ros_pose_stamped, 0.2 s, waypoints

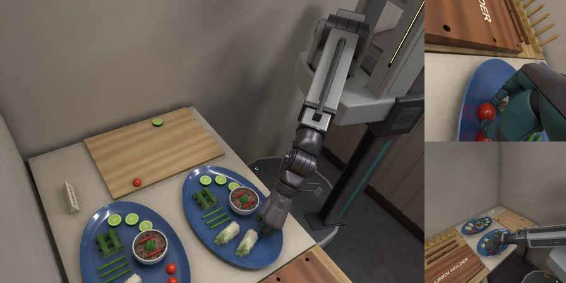R 434 457 26, 15 -15 -98, 59 81 -3, 9, tips 15 27 122, 16 68 123, 6 33 75, -8 29 69, -17 31 60. Base. Camera 804 892 879, -25 -67 -70, -96 26 9
pose: {position: {x: 0.4339, y: 0.4574, z: 0.0257}, orientation: {x: 0.306, y: 0.946, z: -0.049, w: 0.096}}
gripper: {position: 0.0088}
thumb: {thumb_x: 0.0150, thumb_y: 0.0265, thumb_z: 0.1221}
index: {index_x: 0.0158, index_y: 0.0676, index_z: 0.1226}
middle: {middle_x: 0.0064, middle_y: 0.0329, middle_z: 0.0754}
ring: {ring_x: -0.0082, ring_y: 0.0292, ring_z: 0.0690}
little: {little_x: -0.0172, little_y: 0.0311, little_z: 0.0604}
base: {forward: 0.0000, left: 0.0000, turn_left: 0.000}

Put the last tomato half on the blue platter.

pose: {position: {x: 0.4339, y: 0.4572, z: 0.0570}, orientation: {x: 0.306, y: 0.946, z: -0.048, w: 0.094}}
gripper: {position: 0.0163}
thumb: {thumb_x: 0.0151, thumb_y: 0.0224, thumb_z: 0.1221}
index: {index_x: 0.0148, index_y: 0.0730, index_z: 0.1226}
middle: {middle_x: 0.0065, middle_y: 0.0347, middle_z: 0.0806}
ring: {ring_x: -0.0082, ring_y: 0.0297, ring_z: 0.0758}
little: {little_x: -0.0184, little_y: 0.0330, little_z: 0.0672}
base: {forward: -0.0001, left: 0.0000, turn_left: 0.000}
